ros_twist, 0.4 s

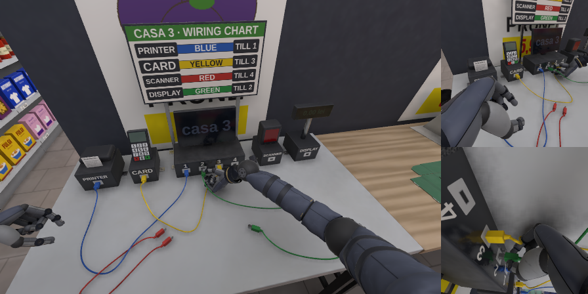R 674 -69 43, 71 70 -8, -17 6 -98, 2, tips 15 36 124, 15 61 125, 7 45 64, -10 42 57, -22 41 52. L 441 331 178, -3 -65 -76, -98 17 -11, 13, tips 14 -27 124, 15 -67 125, 7 -44 74, -10 -40 66, -21 -39 59. Base. Head -12 40. Camera 133 -18 631, 75 -16 -64, -21 -98 0

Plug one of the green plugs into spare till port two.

right_twist: {linear: {x: -0.009, y: -0.001, z: 0.000}, angular: {x: 0.00, y: 0.00, z: 0.00}}
right_gripper: {position: 0.000}
right_thumb: {thumb_x: 0.000, thumb_y: 0.021, thumb_z: -0.008}
right_index: {index_x: 0.005, index_y: -0.023, index_z: -0.008}
right_middle: {middle_x: 0.000, middle_y: 0.000, middle_z: 0.000}
right_ring: {ring_x: 0.000, ring_y: 0.000, ring_z: 0.000}
right_little: {little_x: 0.000, little_y: 0.000, little_z: 0.000}
left_twist: {linear: {x: 0.000, y: 0.000, z: 0.000}, angular: {x: 0.00, y: 0.00, z: 0.00}}
left_gripper: {position: 0.013}
left_thumb: {thumb_x: 0.000, thumb_y: 0.000, thumb_z: 0.000}
left_index: {index_x: 0.000, index_y: 0.000, index_z: 0.000}
left_middle: {middle_x: 0.000, middle_y: 0.000, middle_z: 0.000}
left_ring: {ring_x: 0.000, ring_y: 0.000, ring_z: 0.000}
left_little: {little_x: 0.000, little_y: 0.000, little_z: 0.000}
cmd_vel: {linear: {x: 0.000, y: 0.000}, angular: {z: 0.000}}
head: {pan: 0.00, tilt: 0.00}
